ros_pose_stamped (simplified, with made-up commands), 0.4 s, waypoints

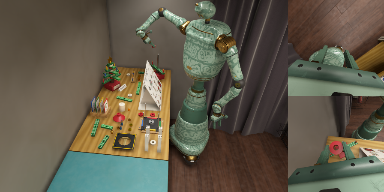R 191 -546 1159, -68 19 -71, 26 97 1, 41. L 25 339 658, -5 19 -98, 100 2 -4, 54. Base. Camera 1283 1266 1954, -39 -73 -56, -88 47 0
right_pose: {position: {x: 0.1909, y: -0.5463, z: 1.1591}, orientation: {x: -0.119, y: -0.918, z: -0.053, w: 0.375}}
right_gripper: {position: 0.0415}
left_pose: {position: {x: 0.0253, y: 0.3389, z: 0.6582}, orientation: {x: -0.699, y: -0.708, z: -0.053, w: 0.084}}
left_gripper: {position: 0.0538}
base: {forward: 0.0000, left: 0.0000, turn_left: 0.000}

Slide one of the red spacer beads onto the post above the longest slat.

right_pose: {position: {x: 0.1918, y: -0.5381, z: 1.1018}, orientation: {x: -0.114, y: -0.918, z: -0.051, w: 0.376}}
right_gripper: {position: 0.0315}
left_pose: {position: {x: 0.0251, y: 0.3389, z: 0.6583}, orientation: {x: -0.699, y: -0.708, z: -0.053, w: 0.084}}
base: {forward: -0.0001, left: -0.0001, turn_left: -0.001}
